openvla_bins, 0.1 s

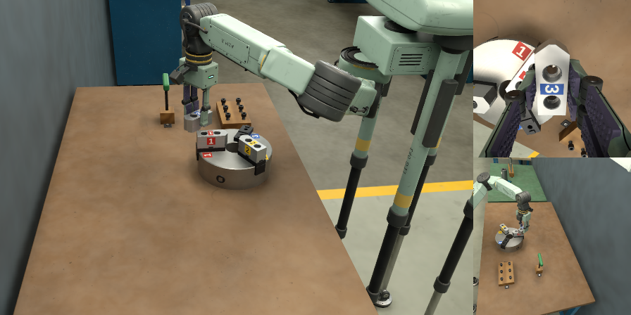R -100 -108 1170, -6 83 55, -75 -40 53, 32. Base. Camera 1544, 5 -83 -55

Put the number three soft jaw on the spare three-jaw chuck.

145 124 136 129 117 121 46 128 128 128
